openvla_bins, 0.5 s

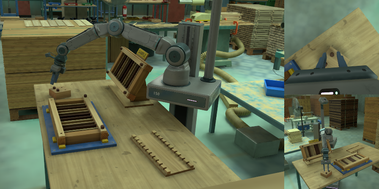R -549 -81 2034, -37 85 38, 18 -33 93, 34. Base. Camera 754, 4 -94 -35

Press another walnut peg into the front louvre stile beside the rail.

127 143 134 128 128 128 78 128 128 128
